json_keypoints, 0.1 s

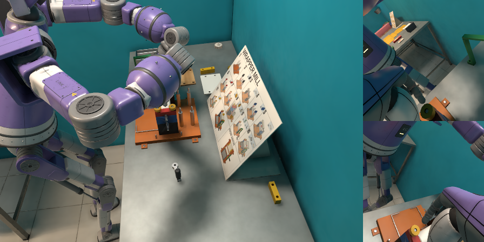R 365 -262 233, 0 0 -100, -27 96 0, 26, tips 15 19 124, 15 75 125, 7 43 74, -10 40 66. L 422 -61 161, 0 -1 -100, 84 -54 1, 23, tips 16 -21 124, 15 -73 125, 6 -45 71, -10 -40 64. Base. Camera 159 -988 878, 25 66 -71, 90 -42 -7
{"right": {"points": [365.6, -262.4, 352.8, 371.3, -284.4, 232.8, 359.1, -240.5, 232.8], "thumb": [14.8, 18.6, 124.1], "index": [15.2, 75.0, 125.2], "middle": [6.6, 43.3, 73.7], "ring": [-9.8, 40.1, 65.9]}, "left": {"points": [421.9, -59.9, 280.8, 440.4, -72.9, 161.0, 404.1, -49.7, 160.7], "thumb": [15.9, -20.8, 124.5], "index": [14.9, -73.2, 125.3], "middle": [6.4, -44.6, 71.4], "ring": [-9.9, -39.6, 64.3]}, "base": [0.0, 0.0, 0.000]}

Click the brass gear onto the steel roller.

{"right": {"points": [365.6, -262.4, 352.8, 371.4, -284.4, 232.8, 359.1, -240.5, 232.8], "thumb": [15.0, 18.4, 124.1], "index": [14.7, 74.5, 125.2], "middle": [6.6, 43.3, 73.8], "ring": [-9.9, 40.9, 65.2]}, "left": {"points": [420.9, -60.9, 297.8, 441.0, -74.9, 178.0, 401.4, -49.6, 177.6], "thumb": [15.3, -17.9, 124.5], "index": [14.6, -75.2, 125.3], "middle": [6.4, -44.6, 73.4], "ring": [-9.8, -40.4, 66.0]}, "base": [-0.2, 0.0, 0.000]}
